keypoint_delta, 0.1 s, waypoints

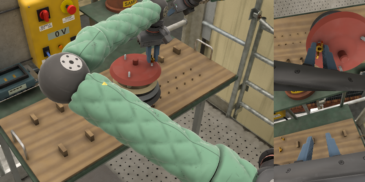R 165 703 1323, -43 71 56, 79 0 61, 31. L 68 749 1040, 0 100 0, -95 0 -31, 17. Base. Camera 1043, 1 66 75, 100 -1 0

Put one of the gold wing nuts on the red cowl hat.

R500500500500500501501500500 L500508500516501506485501496 B500500500
